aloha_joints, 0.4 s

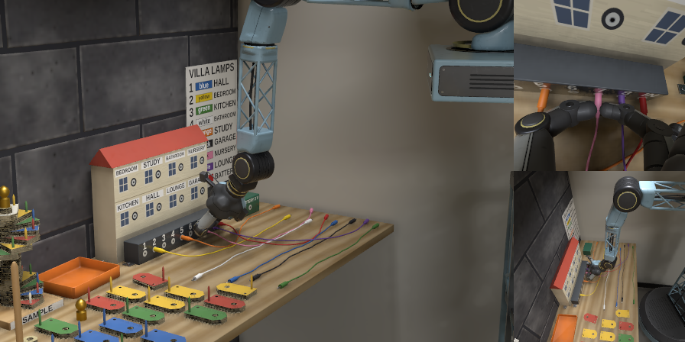R joints 20 81 0 95 14 -38 74, 747 -298 30, 55 -36 -75, -37 -91 17, 3, tips 0 -16 159, 30 126 155, 0 11 161, -30 120 161. Torso joints 824. Base. Camera 234 1792 709, 17 -96 -23, -98 -17 0
[0.349, 1.421, -0.006, 1.662, 0.240, -0.658, 1.300, 0.02, 0.000, -0.016, 0.159, 0.030, 0.126, 0.155, 0.000, 0.011, 0.161, -0.030, 0.120, 0.161, 0.824, 0.000, 0.000, 0.000]

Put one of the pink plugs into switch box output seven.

[0.375, 1.355, 0.009, 1.809, 0.130, -0.739, 1.303, 0.08, 0.000, -0.021, 0.158, 0.030, 0.127, 0.155, 0.000, 0.017, 0.161, -0.030, 0.123, 0.159, 0.825, 0.000, 0.000, 0.000]
